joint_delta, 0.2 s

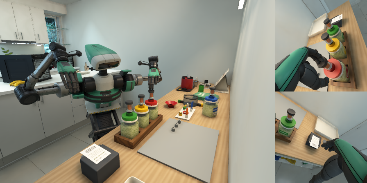R joints 101 64 -32 120 -88 110 -144, 421 -242 319, 1 -1 -100, 96 27 1, 96, tips 15 -12 123, 21 106 124, 4 106 125, -13 107 122, -28 104 102. L joints 144 95 -89 132 109 -81 11, 386 261 249, 6 -3 -100, -84 54 -7, 47, tips 15 -15 124, 24 -77 125, 6 -78 124, -10 -40 66, -21 -39 59. Torso joints 145. Base. Camera 1198 -263 491, -86 44 -27, 46 89 -1

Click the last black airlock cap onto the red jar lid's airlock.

R505495498496498503499500 L495474503485506474507504t500500500i499496502m501496503r500500500l501500499 T499 B500500500
